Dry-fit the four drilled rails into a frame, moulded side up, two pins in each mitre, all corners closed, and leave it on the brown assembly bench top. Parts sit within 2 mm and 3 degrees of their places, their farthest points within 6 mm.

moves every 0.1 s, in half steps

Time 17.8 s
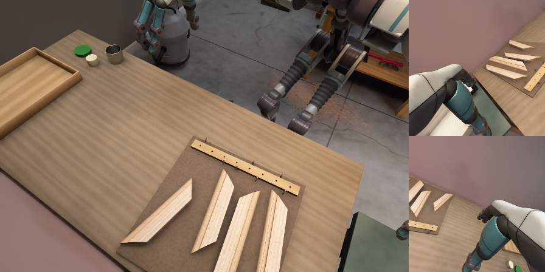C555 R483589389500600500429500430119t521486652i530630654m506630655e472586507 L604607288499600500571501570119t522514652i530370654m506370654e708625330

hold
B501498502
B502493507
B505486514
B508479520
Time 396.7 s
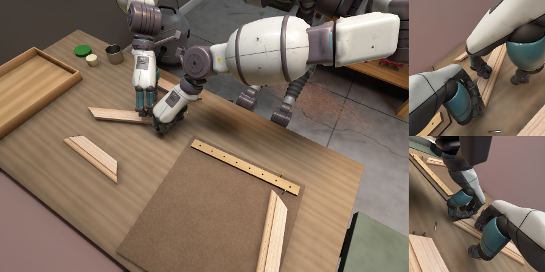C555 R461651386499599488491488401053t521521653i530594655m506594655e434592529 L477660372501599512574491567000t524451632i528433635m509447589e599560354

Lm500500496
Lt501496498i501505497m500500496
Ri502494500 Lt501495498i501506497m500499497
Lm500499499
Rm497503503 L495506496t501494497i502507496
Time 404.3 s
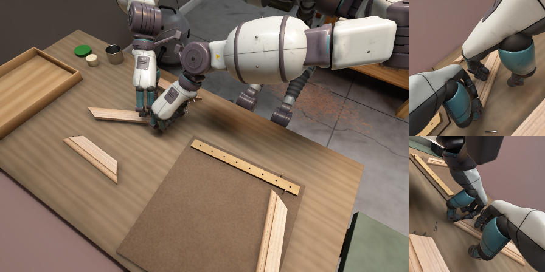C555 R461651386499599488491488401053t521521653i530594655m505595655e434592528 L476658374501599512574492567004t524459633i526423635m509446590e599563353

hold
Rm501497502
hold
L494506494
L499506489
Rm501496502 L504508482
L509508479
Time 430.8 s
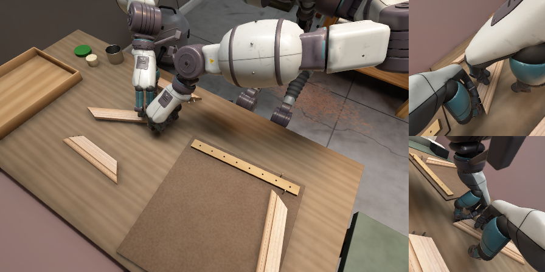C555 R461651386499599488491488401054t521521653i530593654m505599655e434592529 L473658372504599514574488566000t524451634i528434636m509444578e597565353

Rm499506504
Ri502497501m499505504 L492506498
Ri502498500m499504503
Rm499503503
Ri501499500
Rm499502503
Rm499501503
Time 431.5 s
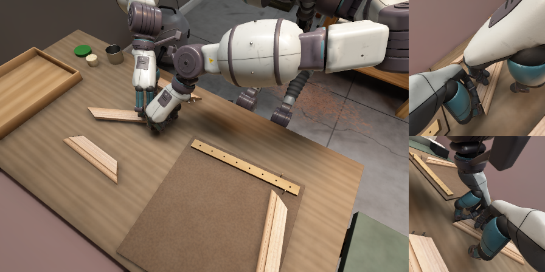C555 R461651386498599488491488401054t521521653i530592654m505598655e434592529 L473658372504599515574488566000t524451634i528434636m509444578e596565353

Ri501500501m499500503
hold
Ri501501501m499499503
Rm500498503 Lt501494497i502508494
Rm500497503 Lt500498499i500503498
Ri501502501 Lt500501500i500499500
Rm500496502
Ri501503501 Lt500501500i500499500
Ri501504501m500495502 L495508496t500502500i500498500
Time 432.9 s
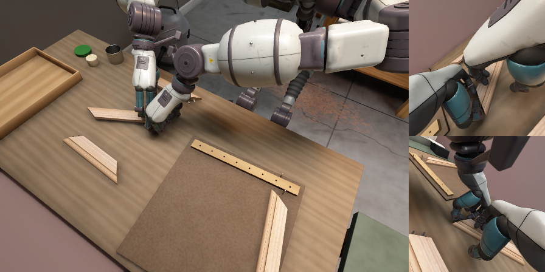C555 R461651386498599488491488401053t521521653i530592654m505598655e434592528 L473658372504599514574488566007t524461633i526423635m509445585e596565353

Rm500491501 Lt500499499i500502500m500500507
Ri501507501m500490501 Lt500498500m500500506
hold
Ri501508501m500489500 Lt500499500
hold
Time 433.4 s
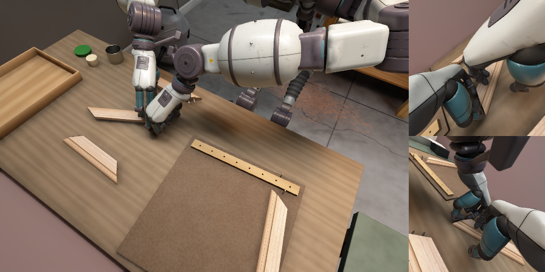C555 R461651386498599488491488401053t521521653i530592654m505598655e434592528 L473658372504599514574488566004t524459633i527425635m509445592e596565353

Ri501509501m501488500 L494506494
Rm501487500 L499506489
Ri501510502 L505504484
Rm501486500 L513494474e522488495
Ri501510502 L517482468
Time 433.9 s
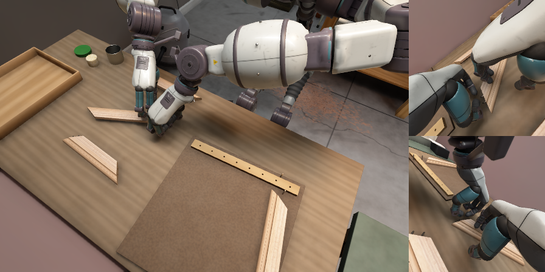C555 R461651386498599488491488401053t521521653i530592655m506597655e434592529 L475657369504599514574488566004t524459633i527425635m509445592e599564353

Rm500485499 L512480473
Ri500511501m500486499 L506488481
L499496489
hold
Ri501511501
Ri501511501
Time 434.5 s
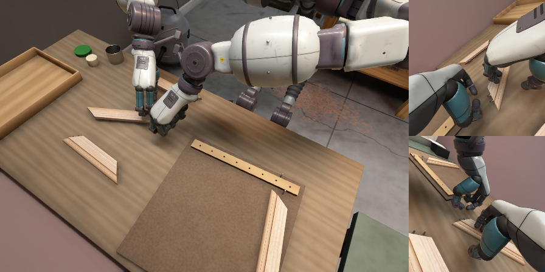C555 R461651386499599488491488401051t521521653i530593655m506591654e434592529 L477653366504599514574488566004t524459633i527425635m509445592e603562352

Rm501492500
Ri501511501
Rm500495500
hold
Rm500496501
Ri501511501m500497501
R497560504m500498501 L494504494
R497546504m500499501 L498488492
R496530502 L502470487
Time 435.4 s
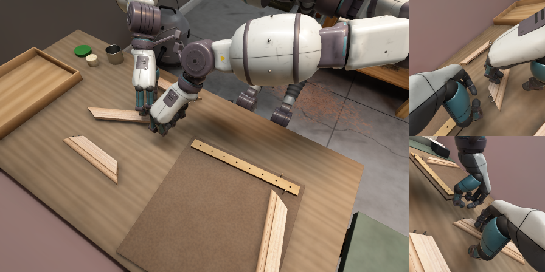C555 R461651386499599490491490401052t521521653i530596654m506592654e434592529 L478651366504599515574488566004t524459633i527425635m509445592e604561352

R497514499m500499502 L510452481498500501500e524470503
R497500499t500499500i500509501m500501502 L522444479496504500500e536462503
R497488499t500495500i500508500m500506502 L550450475488512500500e560464497
R496480493509500500500i499499499m500509501 L578468468481520499500e584478486
R493482474511500499500t500496500i499494499m500507499 L596480463475524500500e604508473
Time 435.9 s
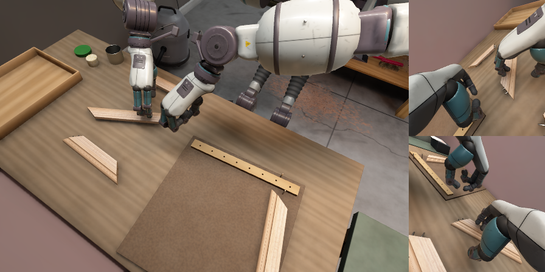C555 R460648386500600497491497400064t521517653i530606655m506598656e433590526 L490639359504600503581495559004t524459633i527425635m509445592e617554351

R490492457513500499500 L601488460472526499500e613516472
R489502458513500499500i500496500 L603496459472526499500e616528475
R489500472 L601494460472528499500e621534479
R493500488 L603496464474528498500e626528488
R499498498500500500500 L604492466472526499500e627536494
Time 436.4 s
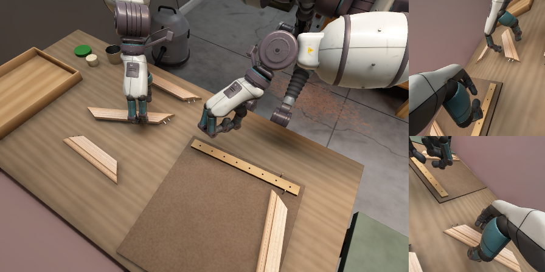C555 R458647378501600504491504400064t521516653i530600655m506600655e433586514 L518636347501597476593508537004t524459633i527425635m509445592e649560346

L606492465472526499500e630550500
L606496460472526499500e631546510
R499502498 L604494457472526499500e632532524
L604494461472528499500e634544532
L605494463472528499500e638564539
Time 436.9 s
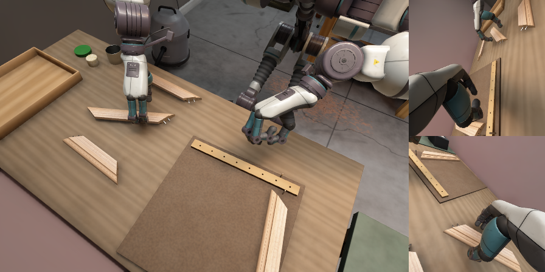C555 R458647378501600504491504400064t521516653i530600655m506600655e433586514 L545633336492587452598514510004t524459633i527425635m509445592e685572350

L606496460472526499500e634560549
L603496459473526501500e629554561
L600494461475526500500e623564567
L586496466477522499500
L570496470481516499500
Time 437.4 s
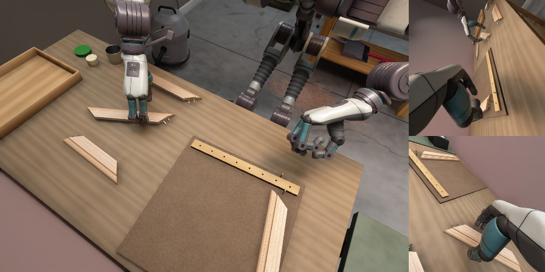C555 R458647378501600504491504400064t521516653i530600655m506600655e433586515 L571631326479574435598514484004t524459633i527425635m509445592e718588366

L548498480487512501500
L529500486493508499500
L514502492
hold
L500500500500500500500
hold
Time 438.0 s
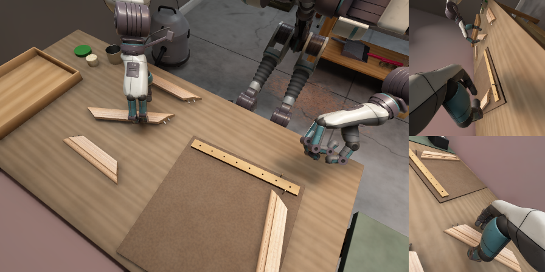C555 R458647378501600504491504400064t521516653i530600655m506600655e433586514 L576631324476570433597513479004t524459633i527425635m509445592e726592373

hold
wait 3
L502498504
L505496504
hold
hold
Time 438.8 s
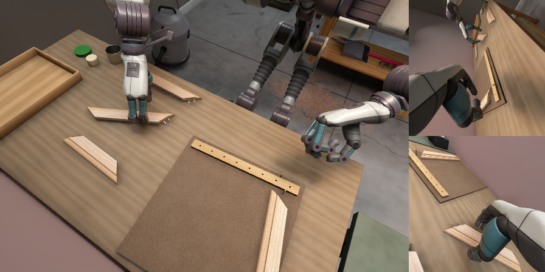C555 R458647379501600504491504400064t521516653i530600655m506600655e433586514 L577630324476570433597513479004t524459633i527425635m509445592e726592373

L500500500
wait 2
R500510500498500501500
R501522497496500500500
R501532497492498502500
R499534498489498501500
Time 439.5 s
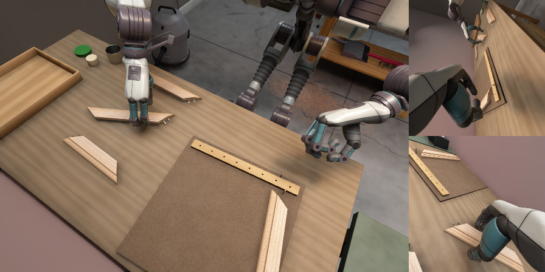C555 R458651378500600501492501400064t521516653i530600655m506600655e433588515 L577630324476570433597513479004t524459633i527425635m509445592e726592373

R500526500
R500516500496500500500
R502506499
hold
R500502500
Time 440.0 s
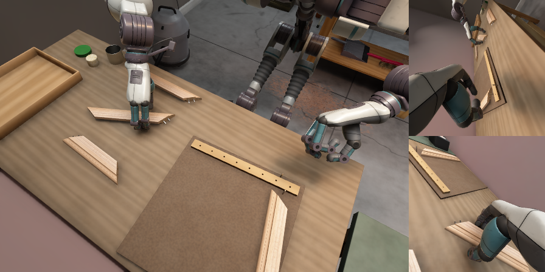C555 R458655378500600497492497400064t521516653i530600655m506600655e433591517 L577630324476570433597513479004t524459633i527425635m509445592e726592373

hold
Rt501499500
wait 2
R501502497498502501500t500502500i500497500m500497500
R500502496498504501500t500505500i500495500m500495500
R500502496500504500500t500505500i500495500m500495500
Rt500505500i500495500m500495500
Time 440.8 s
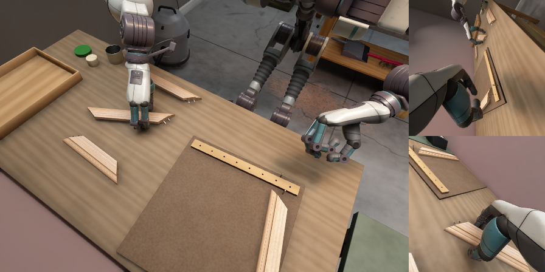C555 R458655377499600497490497401056t521518653i530595655m506595655e433591516 L577630324476570433597513479004t524459633i527425635m509445592e726592373

Rt500504500i500495500m500495500
Rt500504500i500495500m500495500
Rt500505500i500495500m500495500
Rt500505500i500495500m500495500
Rt500505500i500495500m500495500
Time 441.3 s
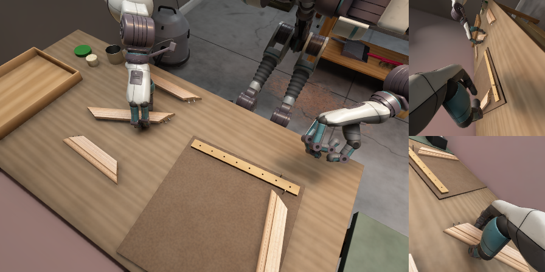C555 R458655377499600497490497401045t521522654i530588655m506588655e433591516 L577630324476570433597513479004t524459633i527425635m509445592e726592373

Rt501506500i500495500m500494500
Rt501501500i500494500m500500499
Rt501504499i500498499m500499499
Rt501510499i500496499m500497499
Rt501515498i500494498m500495499
Rt501516498i500492498
Ri500491498m500494498
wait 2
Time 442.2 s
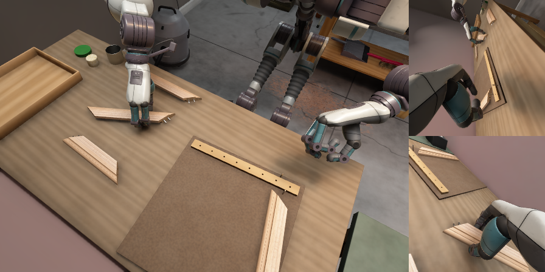C555 R458655377499600497490497401041t521524654i530585654m506586654e433591516 L577630324476570433597513479004t524459633i527425635m509445592e726592373

R496504502500496500500t501515497
R494504506500490500500
R488504511497484499500e500498516
R484506516497480499500e502502520
R477506520500474500500
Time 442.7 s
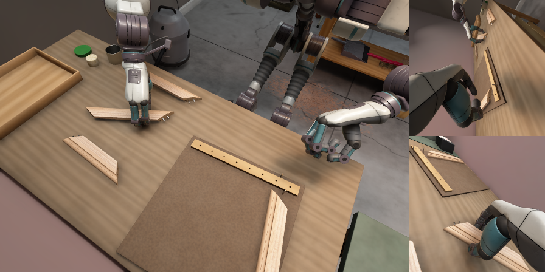C555 R457655378500600497498497400041t523525653i530586655m506586654e433591519 L577630324476570433597513479004t524459633i527425635m509445592e726593373

R471506523500468500500
R467506527499462498500t498514498i500490498
R465506533499458498500
R465506535500456500500
R465506535500456500500
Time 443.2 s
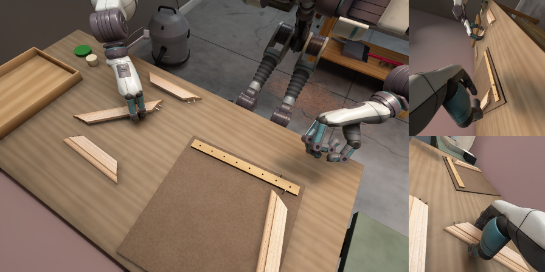C555 R449655386501600497533497406041t523525653i530586655m506586654e433595524 L577630324476570433597513479004t524459633i527425635m509445592e726593373

R467506536499456498500e500510509
R468506541499456498500t497514498m500495499
R470506546500456500500
R477506549500456500500
R482506551502460499500
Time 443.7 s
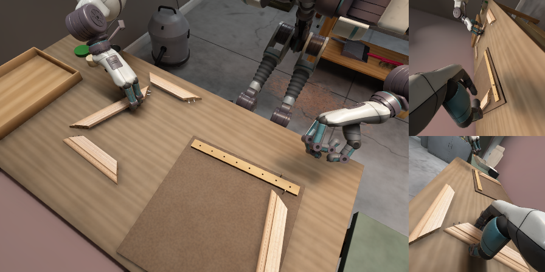C555 R442655397502600497567497426041t521525653i530586655m506586655e433597526 L577630324476570433597513479004t524459633i527425635m509445592e726593373

R488506548502464499500
R494506542501470497500
R496506534501478497500
R496506525502484499500
R495506516500488500500
